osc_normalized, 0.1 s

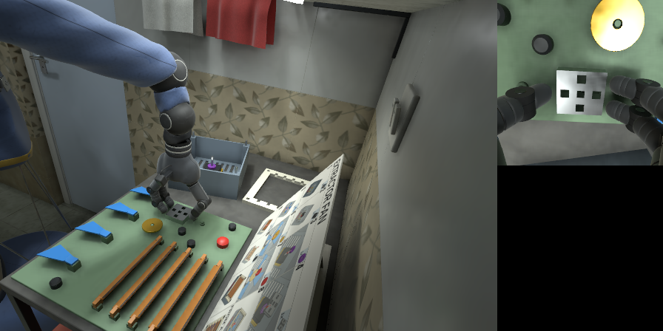R 418 -755 28, 0 0 -100, -45 89 0, 61, tips 0 -43 169, 15 41 171, -15 41 171. Base. Camera 143 -1279 521, 60 62 -50, 76 -65 11

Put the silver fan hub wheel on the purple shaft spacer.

[0.000, 0.000, -0.018, 0.000, 0.000, 0.000, 0.23, 0.000, 0.015, -0.008, 0.000, 0.016, 0.022, 0.000, 0.015, 0.022, 0.000, 0.000, 0.000]
